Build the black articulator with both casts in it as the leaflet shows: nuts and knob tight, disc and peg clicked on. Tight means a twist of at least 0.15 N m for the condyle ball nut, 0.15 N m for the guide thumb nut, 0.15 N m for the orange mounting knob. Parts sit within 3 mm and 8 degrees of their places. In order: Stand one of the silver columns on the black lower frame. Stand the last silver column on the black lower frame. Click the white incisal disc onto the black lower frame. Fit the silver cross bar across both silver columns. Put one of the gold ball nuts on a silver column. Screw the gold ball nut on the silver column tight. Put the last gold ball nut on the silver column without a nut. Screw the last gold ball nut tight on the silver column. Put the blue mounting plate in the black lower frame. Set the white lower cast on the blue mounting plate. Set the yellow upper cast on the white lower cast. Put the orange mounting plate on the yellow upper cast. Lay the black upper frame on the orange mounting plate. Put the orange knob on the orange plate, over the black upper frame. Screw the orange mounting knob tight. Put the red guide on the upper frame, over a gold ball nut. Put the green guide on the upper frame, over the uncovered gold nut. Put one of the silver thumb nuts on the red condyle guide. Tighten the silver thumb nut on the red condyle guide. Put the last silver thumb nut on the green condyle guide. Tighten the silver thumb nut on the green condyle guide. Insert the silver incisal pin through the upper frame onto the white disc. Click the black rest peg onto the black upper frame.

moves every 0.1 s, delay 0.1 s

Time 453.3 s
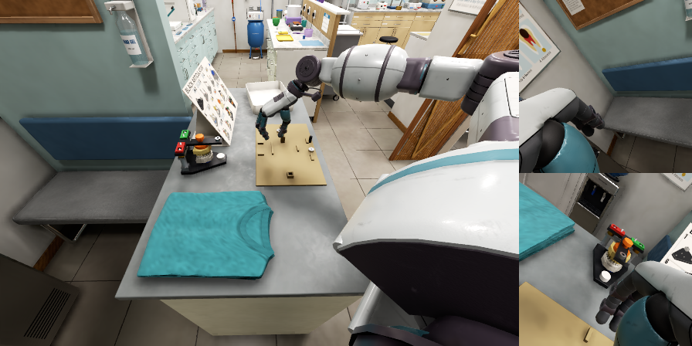C545 R519615414499600501400499494034t522530653i534584655m509585654e629542348 L362528300500600501573501432119t522514652i530370654m506370654e359546196 E453545

R554513508t500501500i500501500
R554513508
R554514508
R551515508
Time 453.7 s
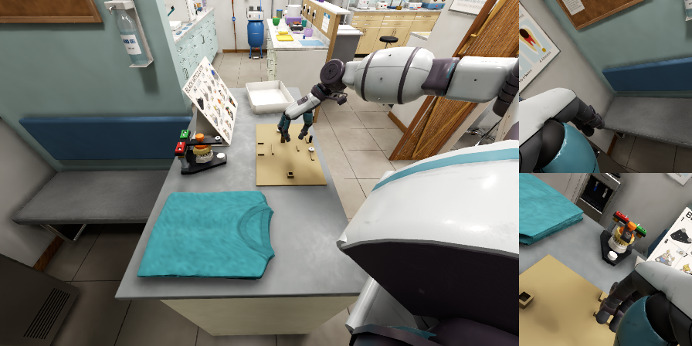C545 R541620417500600500400500494033t522531653i534584655m509584654e637538341 L362528300500600501573501432119t522514652i530370654m506370654e359546196 E453545

R545516507
R538518506
R527518504
R515518503
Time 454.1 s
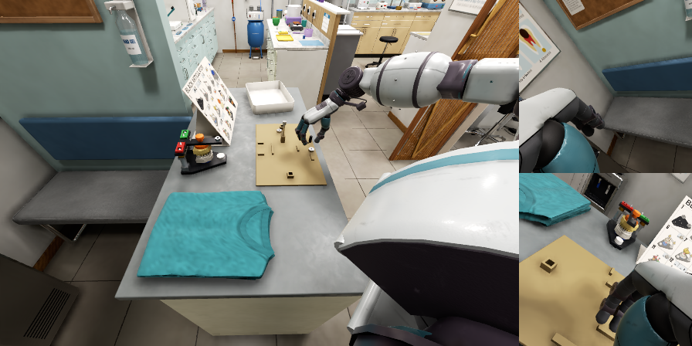C545 R559627420499600500400499495032t522532653i534584655m509584654e641536336 L362528300500600501573501432119t522514652i530370654m506370654e359546197 E453545

R506513501
hold
R500501500
hold
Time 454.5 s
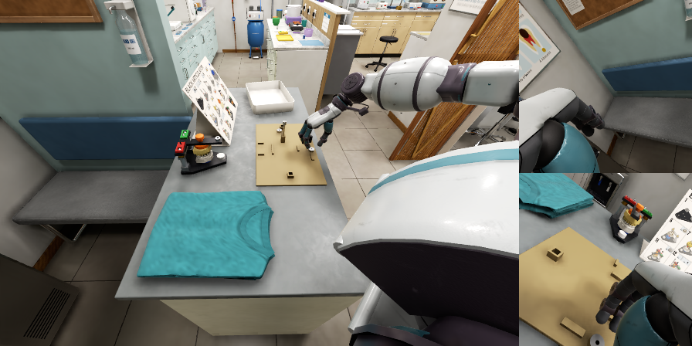C546 R561631420500600500400500495032t522532653i534584655m509584654e641536336 L362528300500600501573501432119t522514652i530370654m506370654e359546196 E453545

hold
R499509501
R498518502
R498521502
R500515501
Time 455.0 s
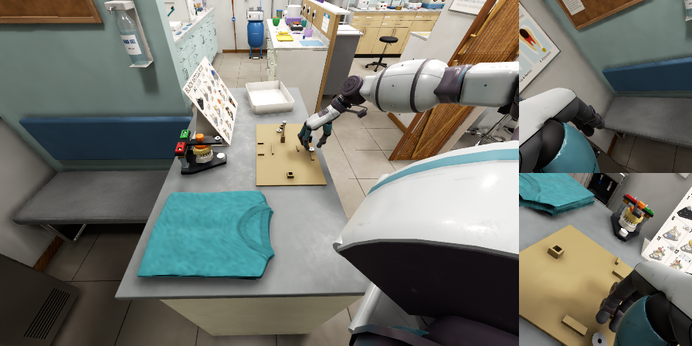C545 R561634421500600500400500494032t522532653i534584655m509584654e640537338 L362528300500600501573501432119t522514652i530370654m506370654e359546197 E453545

R500507500
hold
hold
hold
